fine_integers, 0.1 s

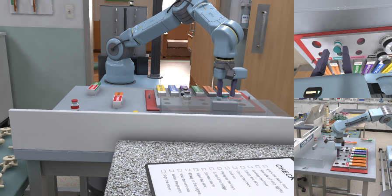R 560 398 922, 1 0 -100, 17 -99 0, 36. Base. Camera 1495 142 1189, -95 0 -30, -1 100 3
56039,39819,92224,-31283,-2651,-95,3619,0,0,0

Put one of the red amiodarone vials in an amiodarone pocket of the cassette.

58111,37321,94988,-31247,-2496,-818,3618,-2,-18,-1
